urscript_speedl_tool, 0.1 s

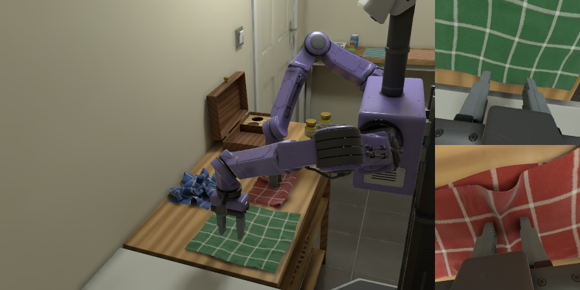R 159 829 1331, 0 100 0, 42 0 91, 34. L -10 760 965, 0 100 0, 91 0 -42, 46. Base. Camera 1642, -3 45 89, 100 7 0

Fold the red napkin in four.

speedl(in_tool([0.000, 0.000, 0.000, 0.00, 0.00, 0.00]), a=5) # right
rq_move(160) # right
speedl(in_tool([0.000, 0.000, 0.000, 0.00, 0.00, 0.00]), a=5) # left
rq_move(131) # left
set_base([0.000, 0.000, 0.00])
